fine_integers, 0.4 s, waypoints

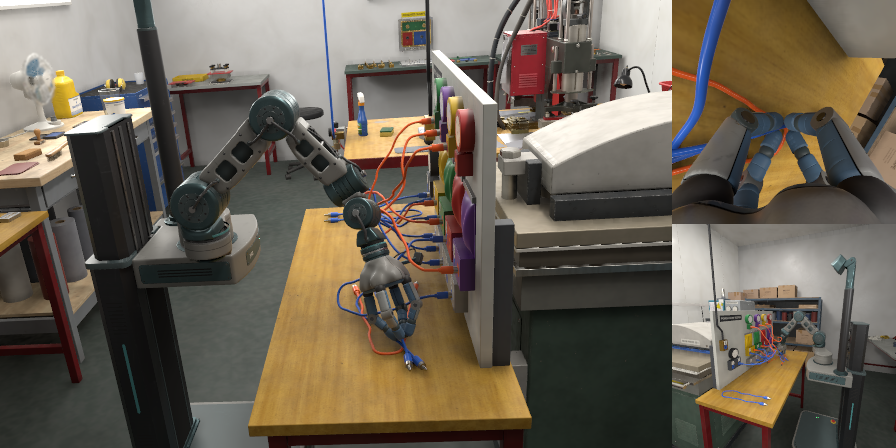R 546 -326 835, 27 -46 -85, -31 -87 38, 12, tips 0 -14 159, 14 0 158, 0 16 157, -16 0 158. Base. Camera 522 -1462 1522, -8 93 -36, 100 6 -7
54619,-32571,83534,26369,-3352,4740,1197,0,-1447,15863,1396,0,15750,0,1649,15716,-1643,0,15847,0,0,0

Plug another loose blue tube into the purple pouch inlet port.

53466,-33437,83934,26378,-3344,4597,0,0,-1305,15761,640,0,15766,0,1035,15723,-1298,0,15696,38,0,-2
